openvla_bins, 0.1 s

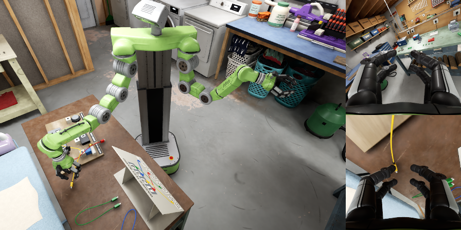R -550 325 1023, 6 77 64, 100 -9 2, 31, tips 19 -23 147, 18 23 147, -18 23 147, -18 -23 147. L 619 -137 983, 92 36 -14, -38 89 -24, 29, tips 18 23 147, 18 -23 146, -18 -23 146, -18 23 146. Base. Camera 1078, 6 -70 -71

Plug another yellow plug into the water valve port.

122 131 132 130 117 127 62 128 128 128 128 128 128 128 128 128 128 128 128 128 128 128 128 128 128 60 128 128 128 128 128 128 128 128 128 128 128 128 128 128 128
